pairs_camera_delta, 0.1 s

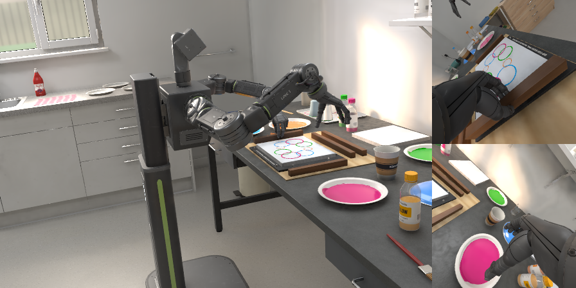R 382 -70 1459, 9 95 29, 96 -16 23, 81, tips 13 -10 103, 18 89 104, 3 90 105, -11 90 102, -24 88 86. L 297 -45 2079, 10 95 29, -28 -26 93, 18, tips 13 -23 104, 20 -53 105, 5 -53 105, -9 -36 47, -18 -35 43. Base. Camera 645, -9 -95 -29

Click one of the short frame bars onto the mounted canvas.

R: position x=+0 y=+0 z=+0 | L: position x=+1 y=+8 z=+1 rotation rx=+0.4 ry=-0.1 rz=-0.1 grip=-15 thumb thumb_x=+1 thumb_y=-11 thumb_z=-4 index index_x=-1 index_y=+7 index_z=-2 middle middle_x=+0 middle_y=+4 middle_z=-1 ring ring_x=+0 ring_y=+0 ring_z=+0 little little_x=+0 little_y=+0 little_z=+0 | base forward=+0 left=+0 turn_left=+0.0
